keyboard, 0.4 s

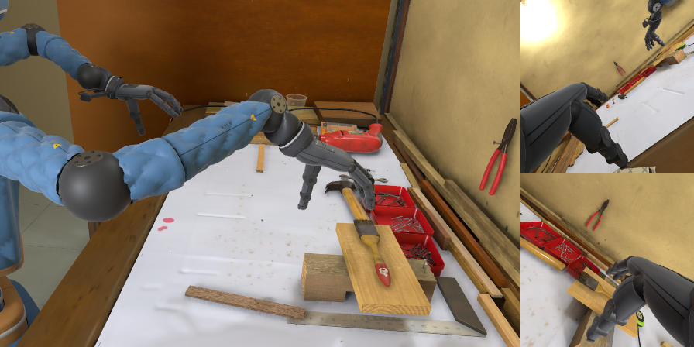R 163 383 729, 19 98 0, 98 -19 2, 96, tips 16 -13 122, 29 105 124, 6 107 125, -18 106 121. L -260 400 1166, 54 84 -7, -83 55 9, 96, tips 17 13 122, 29 -106 123, 6 -107 124, -18 -107 121. Camera 553, 3 42 91, 100 -6 0

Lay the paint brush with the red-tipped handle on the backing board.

R> a23 r19 s2 l3
